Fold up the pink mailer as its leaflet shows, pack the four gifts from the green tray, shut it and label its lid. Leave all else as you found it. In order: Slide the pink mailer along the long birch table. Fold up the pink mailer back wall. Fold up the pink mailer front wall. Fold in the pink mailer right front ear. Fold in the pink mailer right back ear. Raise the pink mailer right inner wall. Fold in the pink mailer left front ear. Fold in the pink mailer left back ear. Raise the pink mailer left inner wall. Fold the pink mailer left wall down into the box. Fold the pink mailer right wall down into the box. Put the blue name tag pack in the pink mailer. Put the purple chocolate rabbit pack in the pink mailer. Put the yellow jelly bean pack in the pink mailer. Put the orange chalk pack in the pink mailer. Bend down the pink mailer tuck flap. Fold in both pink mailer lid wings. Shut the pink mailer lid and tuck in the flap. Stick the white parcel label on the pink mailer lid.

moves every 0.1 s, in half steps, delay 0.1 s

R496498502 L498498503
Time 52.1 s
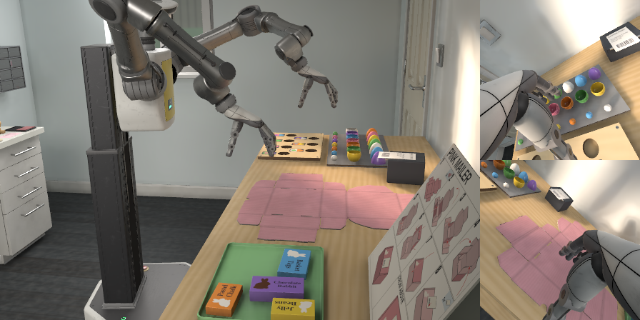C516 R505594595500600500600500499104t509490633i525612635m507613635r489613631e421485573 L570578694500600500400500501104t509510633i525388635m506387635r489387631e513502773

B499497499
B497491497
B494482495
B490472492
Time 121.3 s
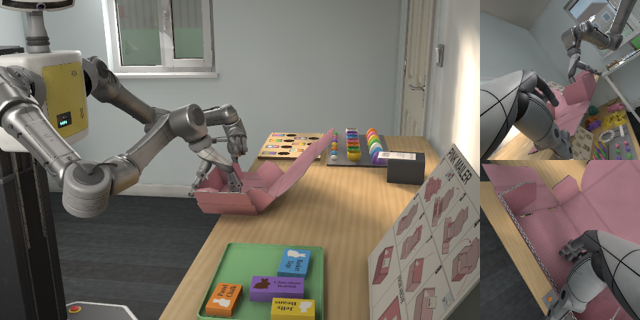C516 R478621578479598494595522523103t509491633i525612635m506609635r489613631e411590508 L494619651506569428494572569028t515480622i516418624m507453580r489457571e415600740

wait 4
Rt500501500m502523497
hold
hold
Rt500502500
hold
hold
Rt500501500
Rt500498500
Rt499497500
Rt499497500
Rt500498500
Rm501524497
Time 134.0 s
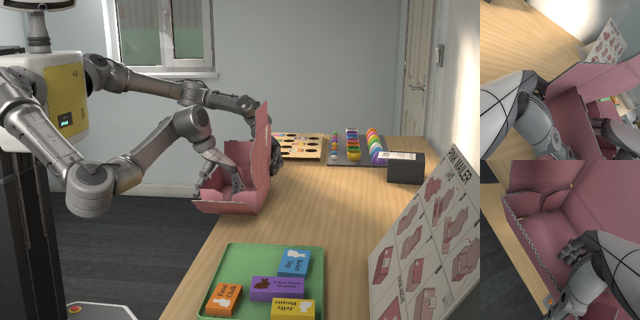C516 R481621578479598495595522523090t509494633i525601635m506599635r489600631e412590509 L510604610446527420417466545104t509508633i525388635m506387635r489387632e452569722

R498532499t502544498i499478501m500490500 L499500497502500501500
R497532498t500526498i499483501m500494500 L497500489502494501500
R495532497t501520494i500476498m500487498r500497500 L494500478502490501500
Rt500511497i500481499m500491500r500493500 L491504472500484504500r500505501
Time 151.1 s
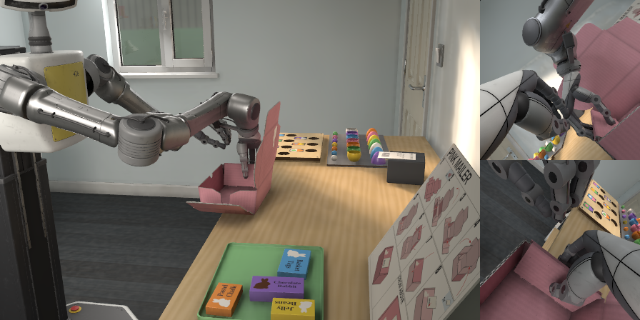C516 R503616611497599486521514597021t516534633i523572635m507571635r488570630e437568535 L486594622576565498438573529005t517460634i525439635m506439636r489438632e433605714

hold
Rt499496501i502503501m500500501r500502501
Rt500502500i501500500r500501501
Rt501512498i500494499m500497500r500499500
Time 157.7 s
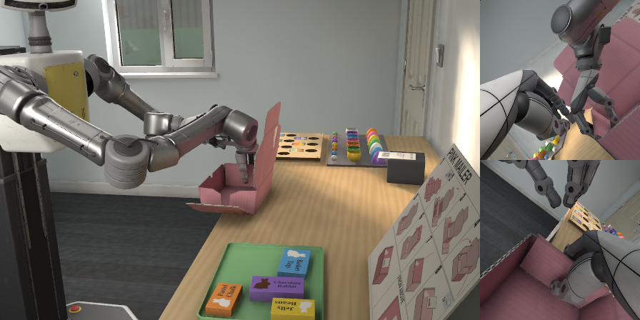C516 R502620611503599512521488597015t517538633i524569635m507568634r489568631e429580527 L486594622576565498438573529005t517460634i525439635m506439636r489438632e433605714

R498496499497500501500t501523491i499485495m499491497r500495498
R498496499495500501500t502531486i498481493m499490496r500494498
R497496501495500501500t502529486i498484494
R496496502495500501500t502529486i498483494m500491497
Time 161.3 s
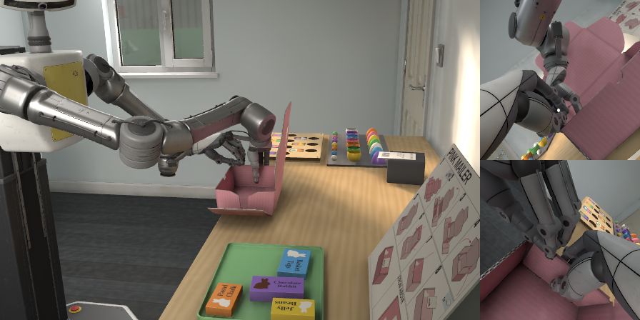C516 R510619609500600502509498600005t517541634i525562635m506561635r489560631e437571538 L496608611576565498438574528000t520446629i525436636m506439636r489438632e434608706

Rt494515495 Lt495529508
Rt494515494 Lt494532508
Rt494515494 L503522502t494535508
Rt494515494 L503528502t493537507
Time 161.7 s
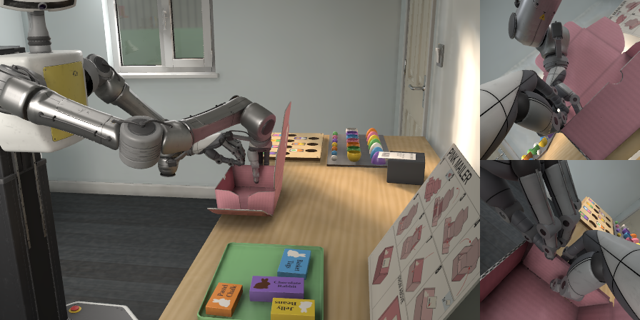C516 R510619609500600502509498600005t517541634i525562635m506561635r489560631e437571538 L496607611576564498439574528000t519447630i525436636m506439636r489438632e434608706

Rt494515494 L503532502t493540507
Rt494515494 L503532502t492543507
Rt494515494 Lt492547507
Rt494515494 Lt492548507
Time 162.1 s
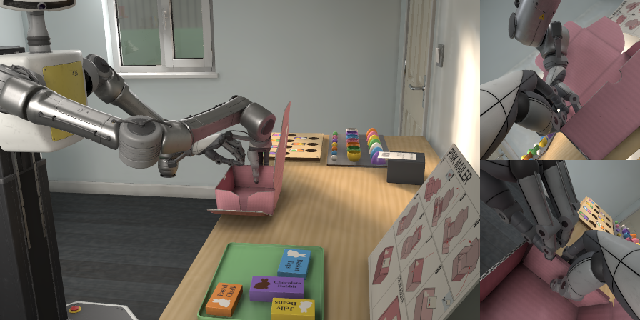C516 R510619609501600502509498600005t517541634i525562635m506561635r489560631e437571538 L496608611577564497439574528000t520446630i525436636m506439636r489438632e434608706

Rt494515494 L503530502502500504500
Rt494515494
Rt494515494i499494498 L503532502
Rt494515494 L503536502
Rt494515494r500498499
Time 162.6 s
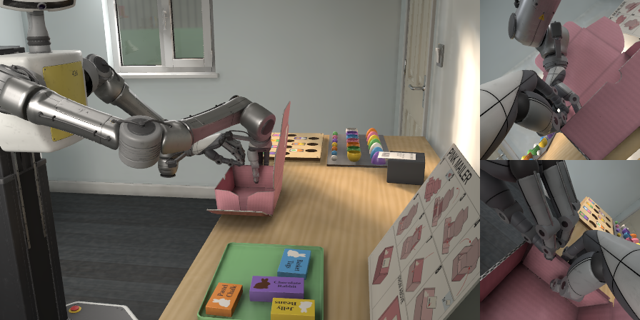C516 R510619609501600502509498600005t517540634i525562635m506561635r489560631e437571538 L496608611577564497439574528000t520446630i525436636m506439636r489438632e434608706

Rt494515494 L503536502
Rt494515494 Lt491549507
Rt494515494
Rt494515494
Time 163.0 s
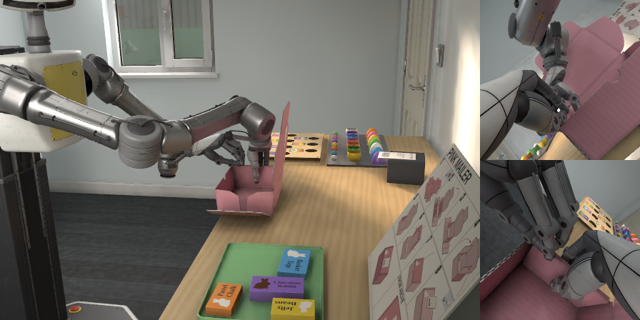C516 R510619609501600502509498600005t517540634i525562635m506561635r489559630e437571538 L496608611577564497439574528000t520445629i526436636m506439636r489438632e433609706

Rt494515494
Rt494515495
Rt497507498i500497499m500498499r500499500 L505534503
R500496500t500500499i500501500m500501500r500501500
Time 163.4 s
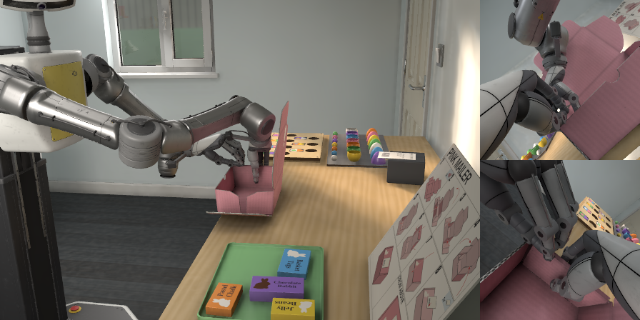C516 R510619609501600502509498600005t517540634i525562635m506561635r489559630e437571538 L496608611577564497439574528000t520445629i526436636m506439636r489438632e433609706

Rt500499500
Ri500501500m500501500r500501500
R500498500t500499500m500501500r500501500
Ri500501500m500502500r500502500
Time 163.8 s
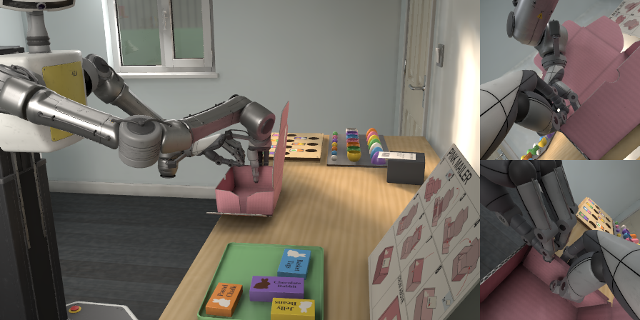C516 R510619609500600502509498600009t517538634i525564635m506562635r489560630e437571538 L496608611577564497439574528000t520445629i526436636m506439636r489438632e433609706

Rt499495500i500505500m500506500r500506500
Rt499493500i500508500m500508500r500510501
Rt499493500i500506500m500507500r500509501
hold
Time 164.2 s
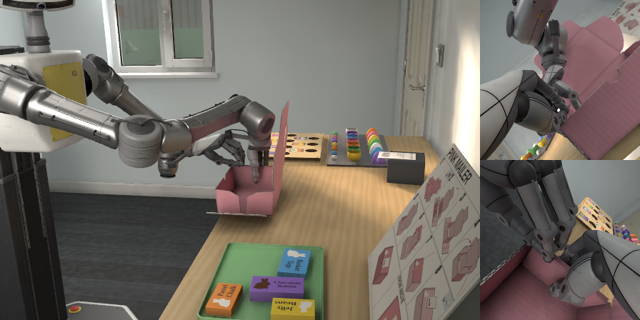C516 R510619609500600501509498600021t516533634i525570635m506569635r489569631e437571538 L496608611577564497439574528000t520445629i526436636m506439636r489438632e433609706

hold
hold
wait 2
L505524503
L508504502
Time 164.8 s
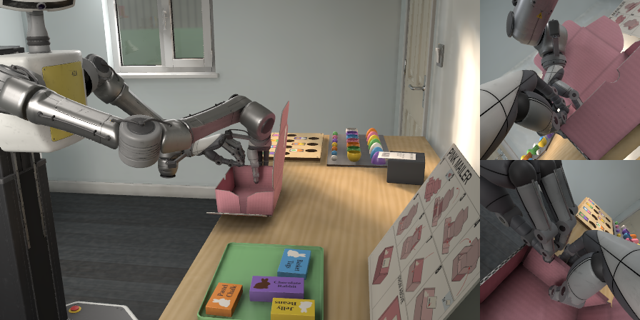C516 R510619609500600501509498600026t515530634i525572635m506572635r489572631e437571538 L496608611576564497439574529000t519446630i526436636m506439636r489438632e434609706

L508480502e514486499
L503458502e522480498
L490452506e517484498
L474458508t496525500e507492499
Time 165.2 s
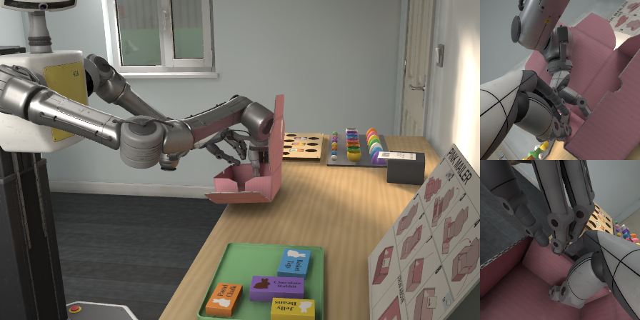C516 R511619609500600501509499600026t515530634i525572635m506572635r489572631e437571538 L497601611575566498438573529030t513484637i525438635m506439636r489438632e437606705

L474468506t500502500
Ri500499500 L485482503t502486500
Lt504475499
Lt504476498
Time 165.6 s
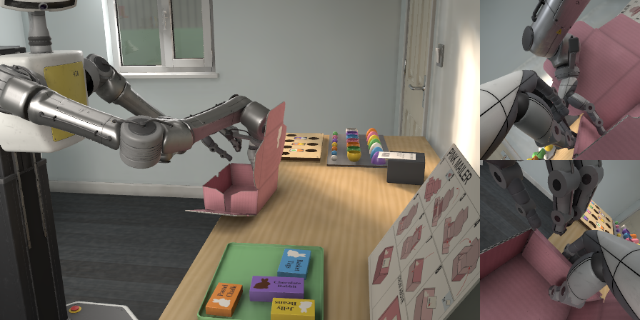C516 R510619610500600501509499600026t515530634i525572635m506572635r489572631e437571538 L494597612576565498438573529027t513482637i525438635m506439636r489438632e437605705

Lt503484498
L497500498
Lt501497499
L497500498
hold
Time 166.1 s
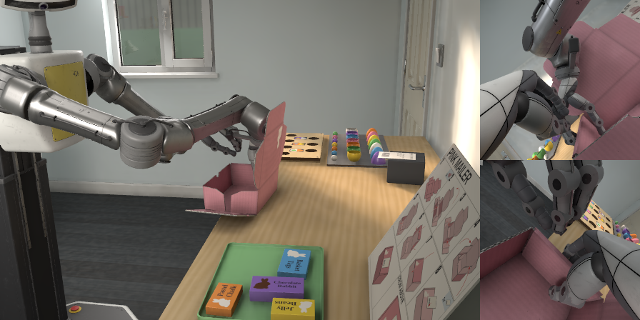C516 R510619609500600501509499600026t515530634i525572635m506572635r489572631e437571538 L494597612576565498438573529006t517461634i525438635m506439636r489438632e437605705

hold
R497496498t500499500i500501500m500501500r500502500 L496498500
R497486498t499495500i500504500m500505500r500505500 L490498510t499504500i500496500m500496500r500496500
R496468500t499492500i500508500m500508500r500508500 L484496521t499507500i500493500m500492500r500493500
R495442501t498490500i500510500m500510500r500510500 L480494530t498510500i500490500m500490500r500490500
R494420499t498490500i500511500m500510500r500510500e510458490 L481492533501502503500t498510500i500489500m500489500r500490500
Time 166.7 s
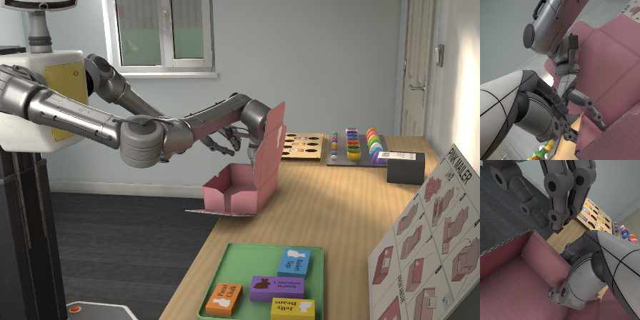C516 R510615609500600501509499600038t514524634i525578635m506578635r489579632e437568537 L492597615576565498438573529016t516466634i525433635m506433636r489433632e435606709

R488404489503502499500t498489500i500510500m500510500r500511500e506454473 L493492537504510514500t498511500i500489500m500489500r500489500
R481398469505506499500t498489500i500510500m500511500r500511500 L506490542507516525500t498511500i500489500m500489500r500489500
R470420428513512498500t498490500i500510500m500510500r500510500 L516488544511522534500e515426578
R460452388520516498500 L523488541510526538500e520406583
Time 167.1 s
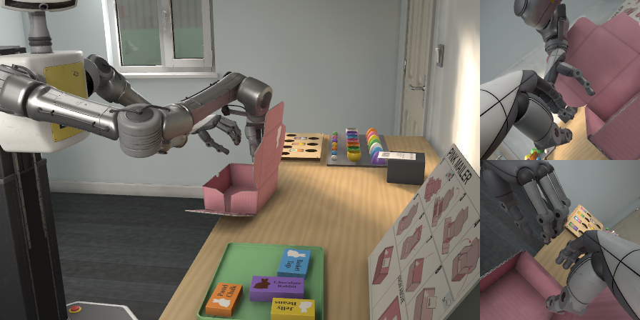C516 R508596606502600504512496599065t512510634i525592635m506592635r489593632e436561525 L491596623567574494432564536044t514479634i525419635m506419636r489419632e436597721

R455472361523518497500i500503500 L527486541511528541500
R452476358524520495500 L527488541512528544500
R451476359524520495500 L528488544512528544500
R452480362524520495500 L527490541510528543500
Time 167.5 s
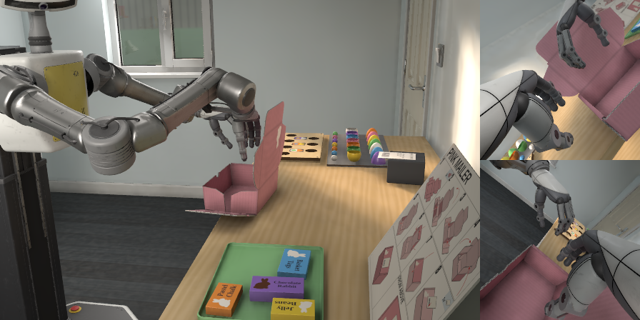C516 R501590583506598517523482596075t511506634i525596635m506596635r489597632e423566505 L496595630545589491426542553048t513481634i525417635m506417636r489417632e439580734

R456486360526518494500 L528490532511530541500
R462498356532516493500 L529490519511532536500
R470516351536514489500 L525494489511538529500
R478530354541512484500e409554469 L520498456510544522500
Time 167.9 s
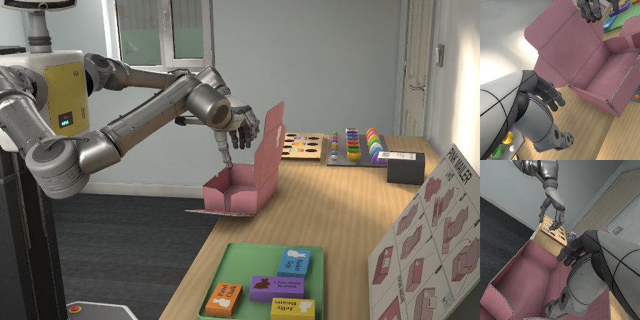C516 R492586552516592536534460585075t511505634i525596635m506596635r489597632e396575485 L501593637514599493433515573048t513481634i525417635m506417636r489417632e443555740

R482540354545508482500 L514500418508550514500
R486548363543508481500 L512502390506556506500
R490566404533506487500 L510504374505560503500
R496580451521504491500 L509506371506562501500
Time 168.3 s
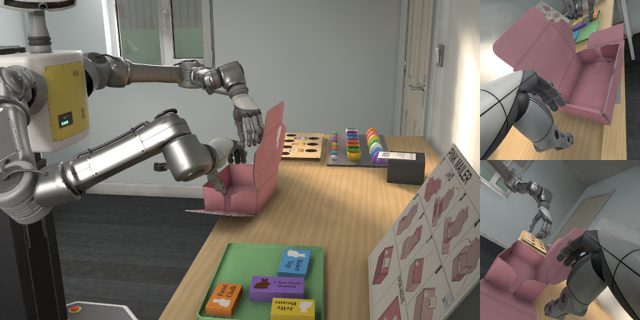C516 R490594525530574560532433567075t511505634i525596635m506596635r489597632e384587484 L504594619503600496463505593048t513481634i525417635m506417636r489417632e457551721

R499576490 L509510376506562501500
R501558507503500499500 L509524388504556500500
R500532509 L504556420503540499500
R499512506 L501588454501524498500
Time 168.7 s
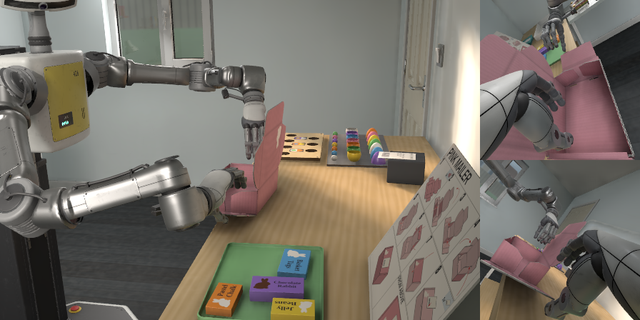C516 R490607522532569565530428562075t511505634i525596635m506596635r489597632e384593489 L507598594500600499504501600048t513481634i525417635m506417636r489417632e466553693

L499606486
L498602499e492552482
Re506494497 L498582503
L498556503
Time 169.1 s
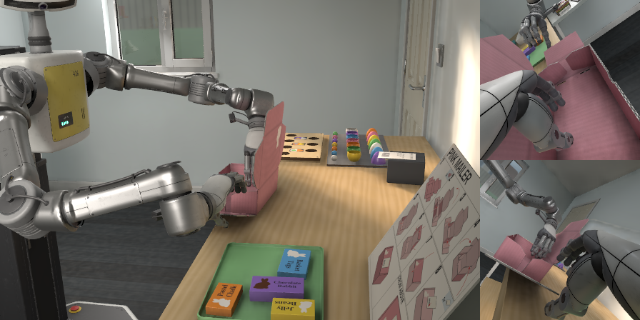C516 R490608522532569565530428562075t511505634i525596635m506596635r489597632e384593488 L507618591500600500511500599048t513481634i525417635m506417636r489417632e465563689

L497540501
L499532502
L500528504
Lt500498500m501499500
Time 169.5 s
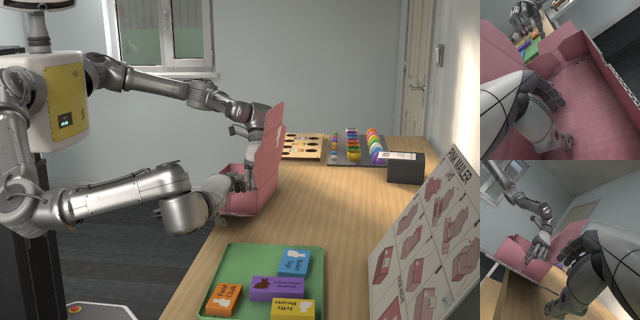C516 R489607522532569565530428562075t511505634i525596635m506596635r489597632e384592488 L507623590501600500510500599049t513483634i525417635m506418635r489417632e464565688

hold
L499528506
Lt501497500
Lm500498501
R503500502 Lt501496500i499499501
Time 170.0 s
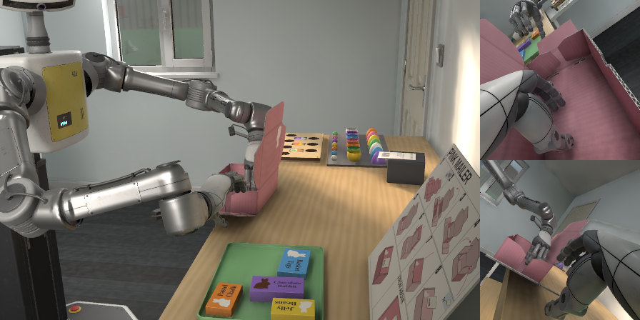C516 R490608522532569565530428562075t511505634i525596635m506596635r489597632e385593488 L507624590501600500510500599049t513483634i525417635m507418635r489417632e464565687

R505500503
hold
Lt501495500
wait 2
R486504513500506500500 Lt501494500m500498501
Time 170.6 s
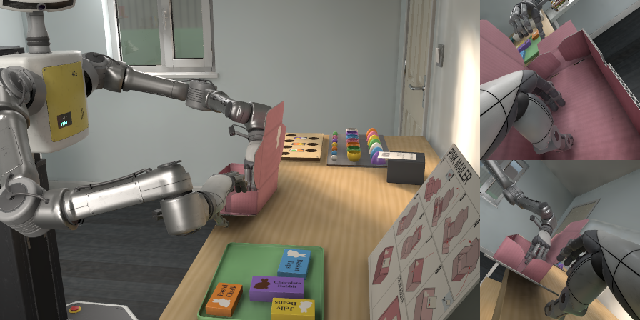C516 R490608523532569565530428562075t511505634i525596635m506596635r489597632e385593489 L507623590501600499510500599049t513483634i525417635m507418635r489417632e464566688

R466510524500510500500
R448514535500514500500 Lm500497501
R448514539500514500500
R464510551500512500500 Lt501493501
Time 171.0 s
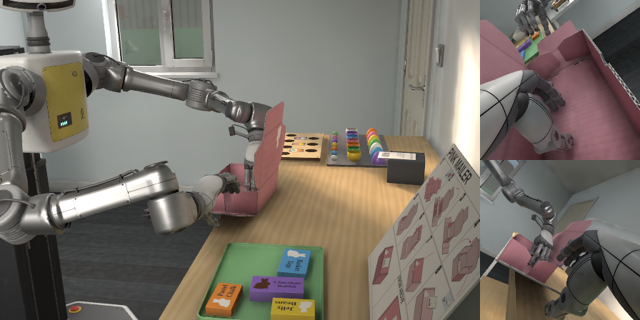C516 R484610526536570562534428561075t511505634i525596635m506596635r489597632e375596487 L507623590501600499510501599049t513483634i525417635m507417635r489417632e464566688

R488506562e475514504
R510506568e503510511 Lt501493500
R520510569e519512515
R525510569e526514519 L500528504499500502500m500498500
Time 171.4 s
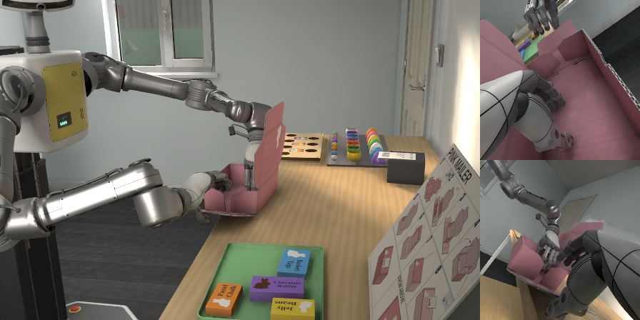C516 R481612539539570560538428559075t511505634i525596635m506596635r489597632e369600488 L507623590501600500511500599049t513482635i525417636m507417635r489417632e464565687

R526502568500502500500e527510518
R524482562e526500510 Lt501493499
R521466560e530490503
R520454558501500498500t501505500e532484500
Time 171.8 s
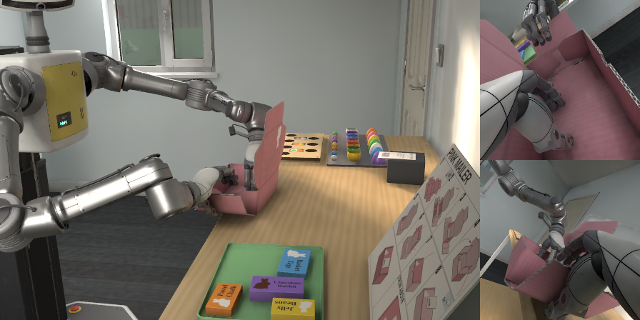C516 R485611550539570560538429559079t511501633i525596635m506596635r489597632e373601490 L507623590501600500511500599050t513483634i525418635m507416635r489417632e464565687

R522456559t501508500 Lt502491500
R519466552t501503500 Lt502491500i500498501
R515478546t500503500 Lm500500501
R511490529 Lt502491499
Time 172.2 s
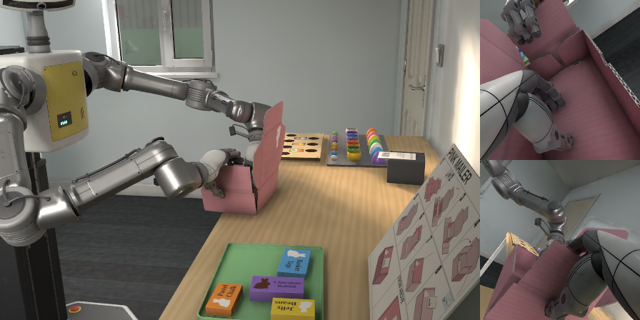C516 R489603563539570560538428559075t511505633i525596635m506596635r489597632e381598491 L507623590501600500511500599050t513482634i525417636m507415635r489417632e464565687

Lm500501500
Rt501504501
Rt501505501 Lt502490499m499501500
R500500500t501504501i500498500m500498500r500499500
R494500483t500502500i500495500m500495500r500495500 Li499498500m500502500
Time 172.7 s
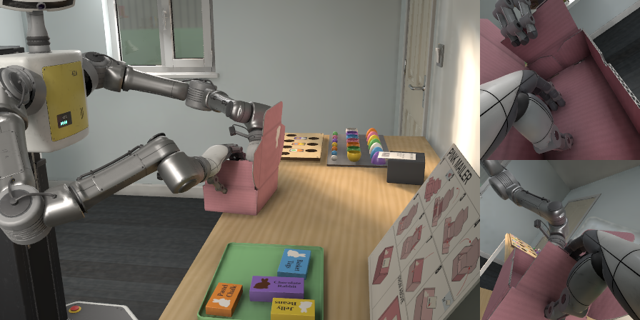C516 R490602565539570560538428559077t511503634i525596635m506596635r489597632e381597491 L507623590501600499511501599049t513482634i525417636m506416635r489417632e464565687

R488500461t500501500i500492500m500492500r500492500
R478502434i500490500m500490500r500490500 Lt502490499
R471504417i500490500m500489500r500490500
R467508408i500490500m500490500r500489500e457494478 Lm500502500
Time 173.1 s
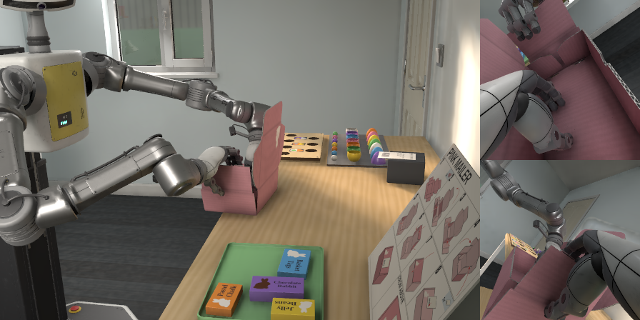C516 R487601558540569560538428558069t511503634i525588635m506588635r489589632e377597489 L507623590501600499511500599049t513482634i525417635m506416635r489417632e464565687

R468508406t501507501i500499500m500500499r500495500e459490479 L498528503
R468492406t501515500i500497499m500500499r500496500e465484477
R468476403t500503500i500497500m500497500e468478475 Lt502489499
R466480402499498502500t500501499m500496500e472478477
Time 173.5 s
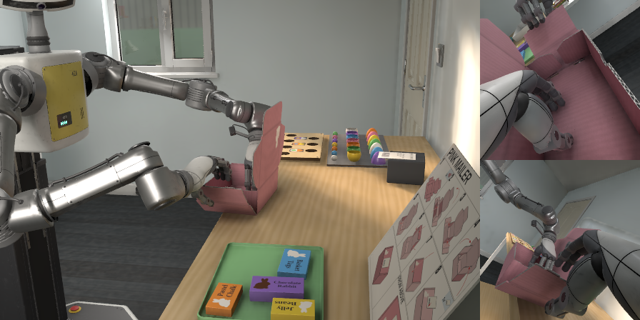C516 R480602539540569560537428558055t512510634i525581635m506582635r489580632e368596484 L507623590501600499511500599049t513482634i525417635m506416635r489417632e464565687

R467498405499494502500t500501500m500497501e478484485 Li499499500m501502500
R475534431498486503500t501507500e503498499
R484562463495480504500t502510500e525510512
R494568490495478504500t501506500e534512517 Li499500501
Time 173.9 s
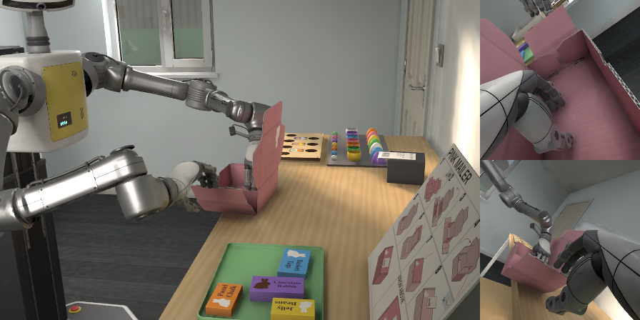C516 R474601521537570561535428560047t513514634i525577635m506578636r489578632e364593481 L507624590501600500511500599049t513482634i525417635m507417635r489417632e464566687

R497552498496482502500t501506500e532506513
R500528500i500498500m500499500
R500510500t501510499i500494499m500497499
Rt500501500i500501500m500500499
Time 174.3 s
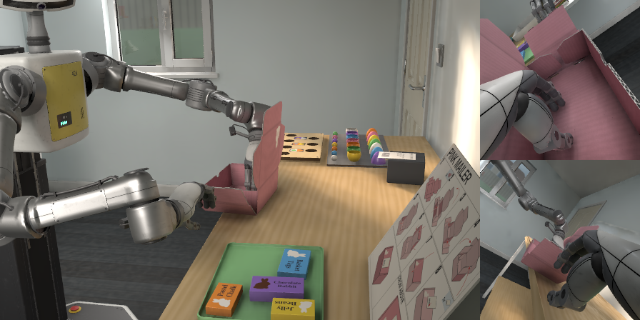C516 R472612519529571564529430565038t514522634i525577635m506577636r489578632e369595484 L507623590501600499511501599048t513482634i525417635m507418635r489417632e464565687

Rt500499500m500501500 Lt502488500m499500501
R502500504m500502500
R510500519t499495500i500505500m500505500r500504500 Lm499499500
R517500539t499492500i500508500m500508500r500508500 Lt502489499
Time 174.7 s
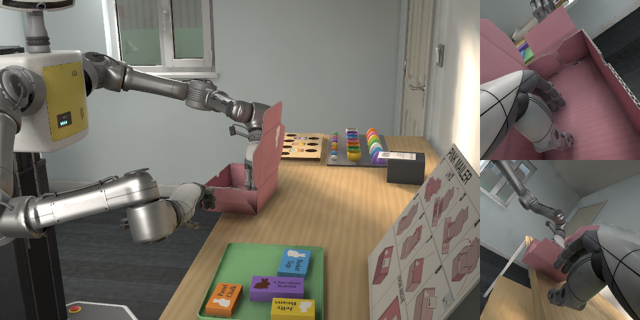C516 R472612520529572563529430566038t514524634i525578635m506578635r489578632e369595484 L507623590501600500511500599047t513481635i525417636m506418636r489417632e464565687

R522498559499500502500t498490500i500510500m500510500r500510500
R524496567497500501500t498490500i500509500m500509500r500509500
R525490569497500501500t499494500i500506500m500506500 Lt502489498
R523484568496500502500e522496506
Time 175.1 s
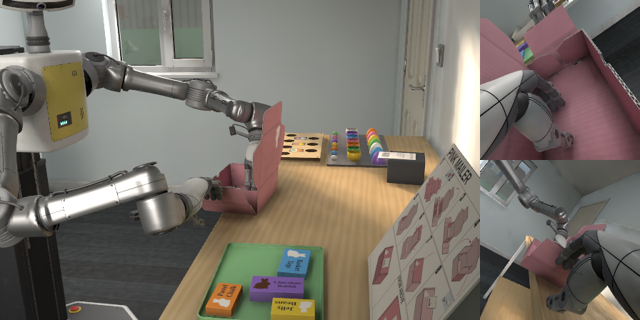C516 R477612532528573563529431567061t512512634i525589635m506589635r489590632e373597487 L507623590501600500511500599048t513481635i525417636m506417635r489417632e464565687

R521476567496500502500e524492502
R522470566e526492503 Lt502490499m501499500
R523468564 Lt502491499
R523468564m500501500
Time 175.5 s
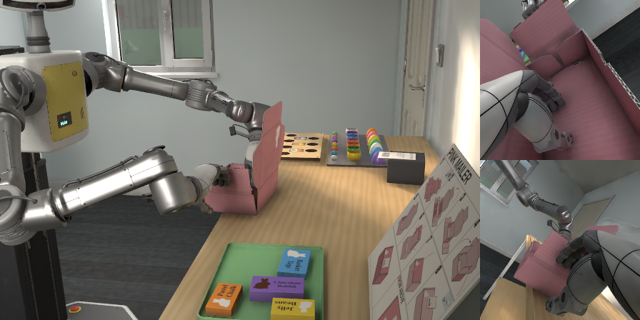C516 R480608544527574561530433568063t512511634i525591635m506590635r489591632e377596487 L507623590500600499511501599047t514480634i525417636m506417635r489417632e464566687

R522482566497500501500 Li500501500
R524496567495500501500
R523518561486500504500 Lt501492499
R520536553479500509500i500503500
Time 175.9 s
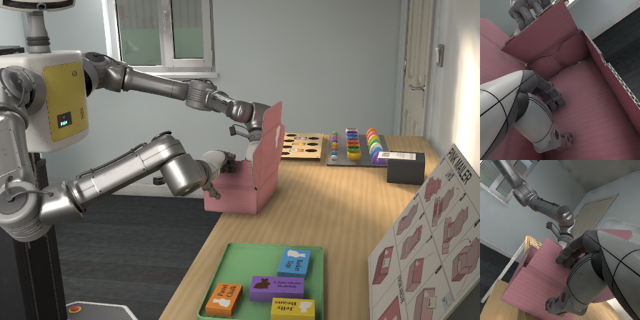C516 R485604557526576560531435569063t512511634i525589635m506591635r489591632e383595490 L507623590501600499511500599047t514480634i525417635m507417635r489417632e464566687

R513540537475502511500i500504500 Lm499500500
R507532520478502510500
R503518506485502505500i500501500
Ri500499500
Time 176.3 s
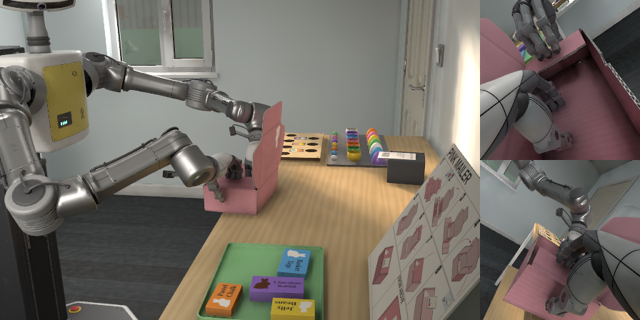C516 R487611564521585548535448578065t512511634i525592635m506591635r489591632e389592491 L507624590501600499511501599047t514480634i525417635m506417635r489417632e464566687

Rm500500501 Lt501492500
Lt501493500
R502502501497500501500t500502500i500498500r500498500 Lt501495500i500502500m500501500r500503500
R504504505490500506500t501505500i500495500r500495500 Lt501494500i500505500m500505500r500506500
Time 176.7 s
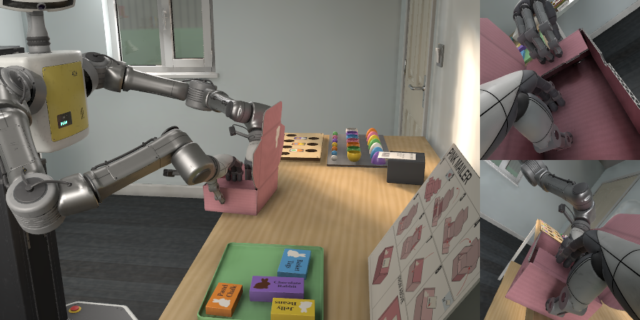C516 R487611564521587545535450579064t512511634i525591635m506592636r489591632e390591491 L507623590501600500511500599047t513481634i525417635m506417635r489417632e464565687

R506506510481500510500i500495500 Lt501492500i500508500m500508500r500509499
R508506514472500512500t501504500i501500500r500495500e540458498 Lt502488500i500512500m501510500r500510499
R508506514469498514500t501504500i500502500r500495500 Li500512500m501511500r500511500
R510508510462500518500t501504500r500495500 Lt502487500i500513500m500511500r500511500
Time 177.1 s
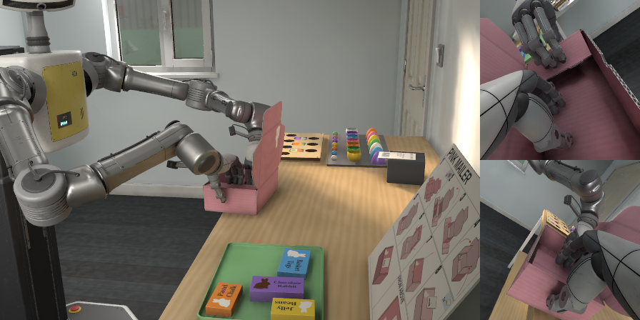C516 R488613565515593533538464585058t513516634i525588635m506591636r489585632e394587490 L507623590501600500510500599042t513481635i525419636m507427635r489428631e464565687

R510512506457500519500t500499500r500500499 Lt502485499i499516499m500510500r500505500
R510512503460500518500t500506499i500495500m500497499r500502500 Lt503484499i499517499m500505500r500504500
R509512500466500515500t500506499i500494500r500501500 Lt503483499i499511499m500503500r500503500
R506512497476500509500t500506500m500497500 Li499512498
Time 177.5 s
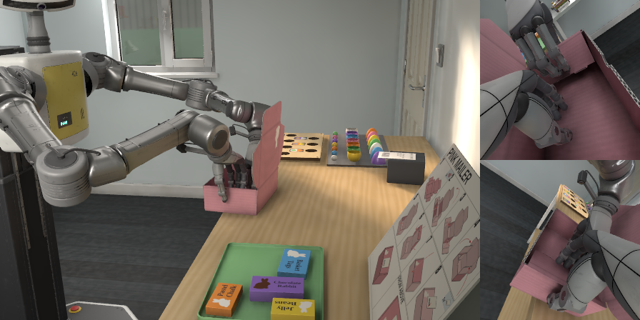C516 R489615565503600506540493591053t514520633i525587635m506590635r489585631e405577493 L507623590501600499510501599024t515473635i526428637m507437635r489436631e464565687

R505510496485500505500t500505500i500496500m500497500 Lt501488497i498512497m500503499
R503510495t500504500i499496500m500497500r500499500 Lt503474491i497519494m499507497
R504510493496500502500t500504500i499496500m500497500 Lt504464484i497520492m499510496
R502512488494498503500t500505500i499496500m500497500r500499500 Lt504464484i498516493m500508496
